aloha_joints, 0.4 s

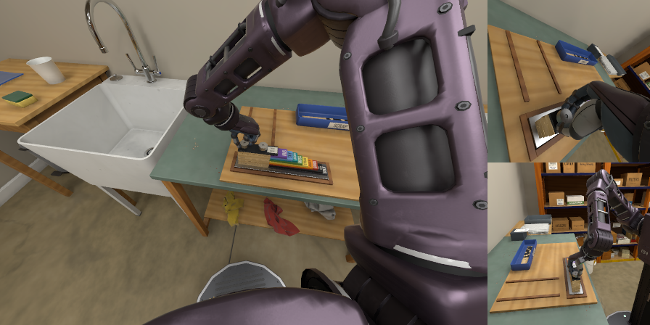R joints 133 4 -138 103 111 -79 149, 467 -78 959, 0 0 -100, 26 -97 0, 21, tips 12 22 105, 20 54 105, 6 55 105, -9 36 47, -18 35 43. Torso joints 589. Base. Camera 126 -14 1304, 61 -11 -79, -18 -98 0
[2.315, 0.061, -2.412, 1.802, 1.937, -1.374, 2.594, 0.26, 0.012, 0.022, 0.105, 0.020, 0.054, 0.105, 0.006, 0.055, 0.105, -0.009, 0.036, 0.047, -0.018, 0.035, 0.043, 0.589, 0.000, 0.000, 0.000]

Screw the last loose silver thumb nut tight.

[2.356, 0.254, -2.365, 2.084, 1.498, -1.176, 2.275, 0.36, 0.011, 0.019, 0.105, 0.020, 0.059, 0.105, 0.006, 0.059, 0.105, -0.009, 0.036, 0.047, -0.018, 0.034, 0.043, 0.590, 0.000, 0.000, 0.000]
